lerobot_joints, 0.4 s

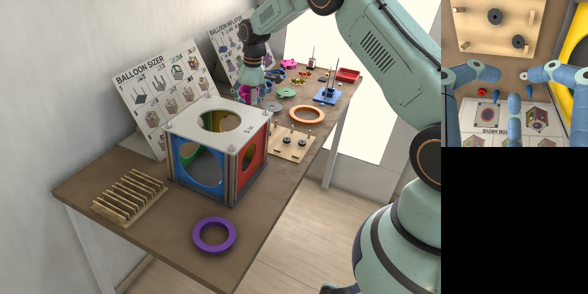R joints 31 47 73 5 54 -100, 511 -320 133, 0 1 -100, 42 91 1, 35, tips 0 -26 133, 22 13 133, -22 13 133. Torso joints 280. Base. Camera 101 562 690, 41 -68 -60, -86 -51 0
{"j1.pos": 31.4, "j2.pos": 46.8, "j3.pos": 73.2, "j4.pos": 5.3, "j5.pos": 53.7, "j6.pos": -99.7, "grip.pos": 25, "thumb_x.pos": 0.0, "thumb_y.pos": -25.7, "thumb_z.pos": 132.6, "index_x.pos": 22.1, "index_y.pos": 12.5, "index_z.pos": 132.5, "middle_x.pos": -22.0, "middle_y.pos": 12.8, "middle_z.pos": 132.6, "t1.pos": 280.0, "forward.pos": 0.0, "left.pos": 0.0, "turn_left.pos": 0.0}

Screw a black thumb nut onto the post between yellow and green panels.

{"j1.pos": 35.6, "j2.pos": 51.2, "j3.pos": 78.4, "j4.pos": 6.6, "j5.pos": 44.3, "j6.pos": -105.4, "grip.pos": 25, "thumb_x.pos": 0.0, "thumb_y.pos": -25.6, "thumb_z.pos": 132.6, "index_x.pos": 22.5, "index_y.pos": 13.0, "index_z.pos": 132.5, "middle_x.pos": -22.4, "middle_y.pos": 12.2, "middle_z.pos": 132.5, "t1.pos": 280.0, "forward.pos": 0.0, "left.pos": -0.2, "turn_left.pos": 0.0}
